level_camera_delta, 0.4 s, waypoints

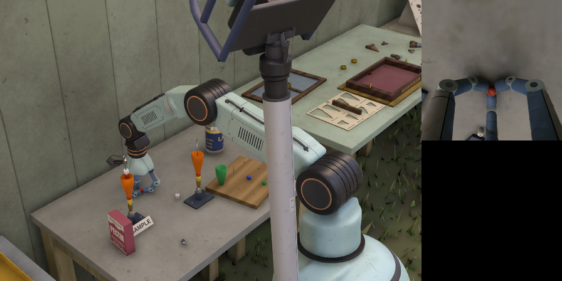R -248 1119 1519, 0 100 1, 58 -1 81, 13, tips 0 -15 132, 13 7 133, -12 6 132. Base. Camera 1119, -1 52 85, 100 2 0

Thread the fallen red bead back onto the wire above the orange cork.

R500494500500500500487t500503499i496497498m502499499 B500500500
